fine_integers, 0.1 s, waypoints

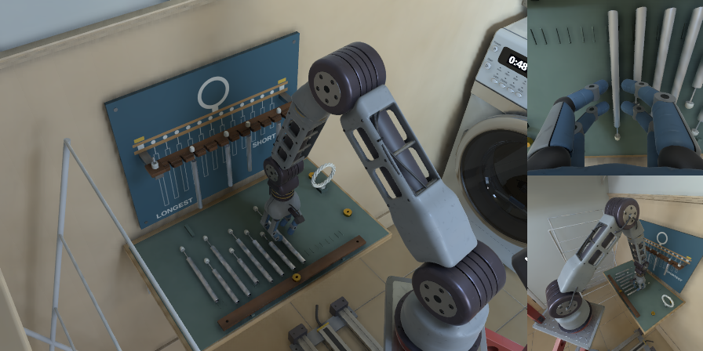R 637 -307 39, 1 0 -100, 71 71 0, 18, tips 19 -17 147, 18 17 147, -18 17 146, -18 -17 147. Base. Camera 505 582 1165, 14 -69 -71, -98 -19 -1
63702,-30660,3932,11974,28957,-29,1795,1856,-1682,14677,1842,1713,14681,-1842,1658,14613,-1842,-1727,14685,0,0,0

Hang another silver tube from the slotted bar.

63683,-30581,3782,11908,28821,-105,1787,1856,-1671,14682,1842,1731,14690,-1842,1670,14609,-1842,-1715,14690,2,5,-4
